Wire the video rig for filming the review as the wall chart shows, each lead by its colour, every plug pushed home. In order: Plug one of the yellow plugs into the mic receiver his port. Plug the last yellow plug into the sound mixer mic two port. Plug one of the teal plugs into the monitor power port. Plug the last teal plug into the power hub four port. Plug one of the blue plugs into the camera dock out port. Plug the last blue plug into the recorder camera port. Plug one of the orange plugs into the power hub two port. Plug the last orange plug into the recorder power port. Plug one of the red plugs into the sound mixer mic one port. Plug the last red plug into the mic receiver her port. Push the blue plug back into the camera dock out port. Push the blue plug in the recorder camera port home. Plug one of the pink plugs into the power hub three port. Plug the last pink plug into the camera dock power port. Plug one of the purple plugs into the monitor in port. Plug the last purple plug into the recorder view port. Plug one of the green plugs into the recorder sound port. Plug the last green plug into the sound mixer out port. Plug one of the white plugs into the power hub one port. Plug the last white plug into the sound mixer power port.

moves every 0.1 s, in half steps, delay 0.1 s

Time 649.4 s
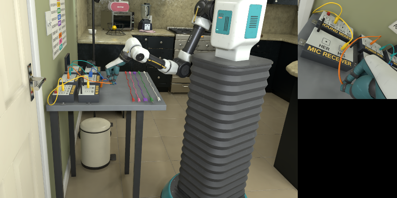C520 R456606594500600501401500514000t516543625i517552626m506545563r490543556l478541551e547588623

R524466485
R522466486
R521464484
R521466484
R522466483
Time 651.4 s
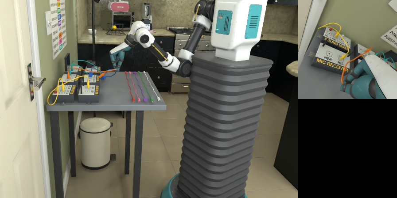C520 R462585585500600499401500514000t516543625i516552626m506545563r490543556l478541551e545584607

R483470480
R482474476
R481480472
R483484470
R483488468
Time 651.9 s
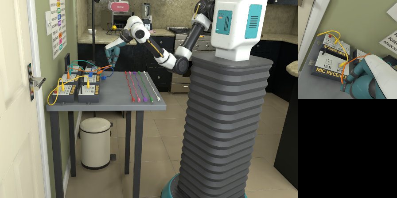C520 R456579580500600500401500515000t516543625i516552626m506545563r490543556l478541551e539579601

R485490466
R483492465
R483490465
R483492468
R485492471
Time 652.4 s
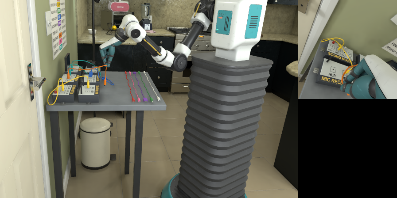C520 R451577572500600500401500515000t516543625i516552626m506545563r490543556l478541551e536574595

R493494480
hold
hold
hold
hold
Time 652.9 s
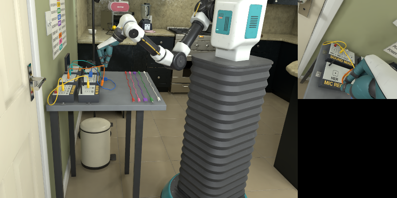C520 R450577568500600500401500515000t516543625i516552626m506545563r490543556l478541551e535572593

hold
hold
hold
hold
hold
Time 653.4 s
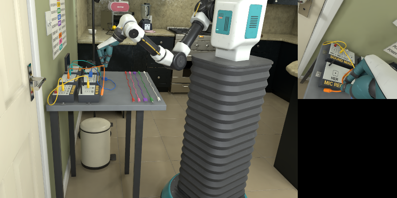C520 R450577568500600500401500515000t516543625i516552626m506545563r490543556l478541551e535572593

hold
hold
hold
hold
hold
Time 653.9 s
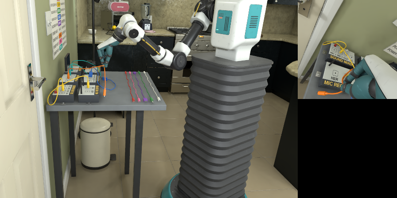C520 R450577568500600500401500515000t516543625i516552626m506545563r490543556l478541551e535572593

hold
hold
hold
hold
hold
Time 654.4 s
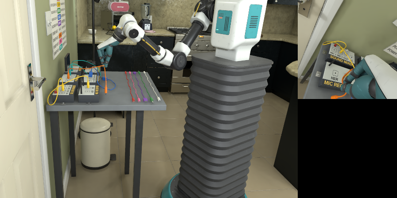C520 R450577568500600500401500515000t516543625i516552626m506545563r490543556l478541551e535572593

hold
hold
hold
hold
hold
